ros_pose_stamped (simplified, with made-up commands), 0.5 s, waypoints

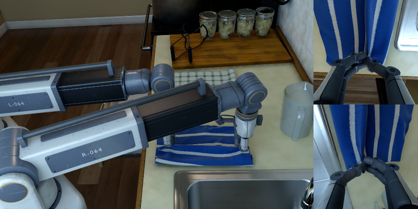R 619 -391 960, 15 12 -98, 71 68 19, 0, tips 0 -5 143, 12 3 144, -12 7 145. L 469 -227 961, 4 1 -100, -72 -69 -3, 0, tips 0 4 143, 12 -7 146, -12 -5 145. Camera -27 -782 1693, 50 61 -61, 73 -67 -7
right_pose: {position: {x: 0.6185, y: -0.3913, z: 0.9597}, orientation: {x: 0.393, y: 0.915, z: 0.084, w: 0.047}}
right_gripper: {position: 0.0000}
right_thumb: {thumb_x: 0.0000, thumb_y: -0.0053, thumb_z: 0.1426}
right_index: {index_x: 0.0115, index_y: 0.0034, index_z: 0.1438}
right_middle: {middle_x: -0.0115, middle_y: 0.0070, middle_z: 0.1451}
left_pose: {position: {x: 0.4689, y: -0.2268, z: 0.9613}, orientation: {x: -0.919, y: 0.394, z: -0.016, w: 0.011}}
left_gripper: {position: 0.0000}
left_thumb: {thumb_x: 0.0000, thumb_y: 0.0043, thumb_z: 0.1430}
left_index: {index_x: 0.0115, index_y: -0.0071, index_z: 0.1456}
left_middle: {middle_x: -0.0115, middle_y: -0.0052, middle_z: 0.1448}

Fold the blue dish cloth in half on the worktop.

right_pose: {position: {x: 0.6545, y: -0.3544, z: 0.9577}, orientation: {x: 0.388, y: 0.905, z: 0.153, w: 0.085}}
right_thumb: {thumb_x: 0.0000, thumb_y: 0.0009, thumb_z: 0.1391}
right_index: {index_x: 0.0115, index_y: -0.0011, index_z: 0.1418}
right_middle: {middle_x: -0.0115, middle_y: -0.0008, middle_z: 0.1419}
left_pose: {position: {x: 0.5042, y: -0.1898, z: 0.9586}, orientation: {x: -0.910, y: 0.391, z: -0.074, w: 0.113}}
left_thumb: {thumb_x: 0.0000, thumb_y: -0.0040, thumb_z: 0.1389}
left_index: {index_x: 0.0115, index_y: 0.0016, index_z: 0.1417}
left_middle: {middle_x: -0.0115, middle_y: 0.0002, middle_z: 0.1426}
